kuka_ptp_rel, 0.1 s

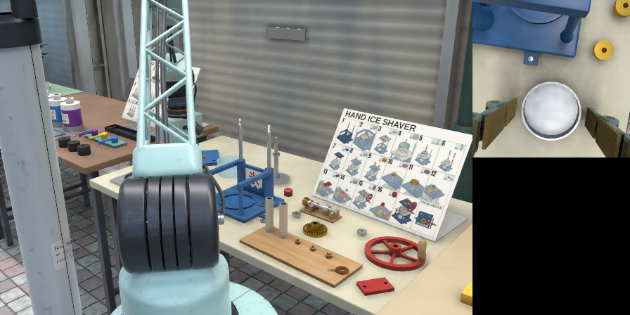R joints 41 51 91 0 38 -41, 676 -566 34, 0 0 -100, 0 100 0, 116. Torso joints 31. Base. Camera -507 412 686, 65 -68 -35, -73 -69 -3

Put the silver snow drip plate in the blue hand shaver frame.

; hold
